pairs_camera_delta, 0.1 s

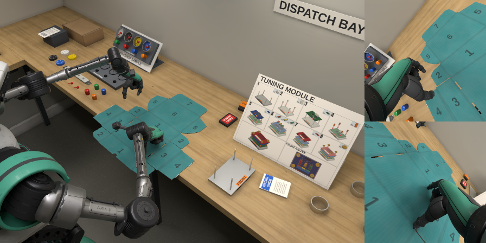R -134 105 1347, 0 73 68, 37 -64 68, 73, tips 14 -13 123, 15 105 124, 6 44 74, -10 40 66, -22 39 60. L -232 -124 1472, -22 81 55, -72 25 -65, 39, tips 15 -10 124, 15 -84 125, 6 -43 74, -10 -41 66, -22 -39 60. Base. Camera 1886, 0 -73 -68

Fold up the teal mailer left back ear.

R: position x=+0 y=+6 z=+3 rotation rx=+2.1 ry=+1.4 rz=-1.6 grip=-1 thumb thumb_x=+1 thumb_y=+1 thumb_z=+1 index index_x=+1 index_y=+1 index_z=+0 middle middle_x=+0 middle_y=+0 middle_z=+0 ring ring_x=+0 ring_y=+0 ring_z=+1 little little_x=+0 little_y=+0 little_z=+0 | L: position x=+1 y=+0 z=+1 rotation rx=-0.1 ry=+0.0 rz=+0.0 grip=+1 thumb thumb_x=+0 thumb_y=+0 thumb_z=+0 index index_x=+0 index_y=-1 index_z=+0 middle middle_x=+0 middle_y=+0 middle_z=+0 ring ring_x=+0 ring_y=+0 ring_z=+0 little little_x=+1 little_y=+0 little_z=-1 | base forward=+0 left=+0 turn_left=+0.0
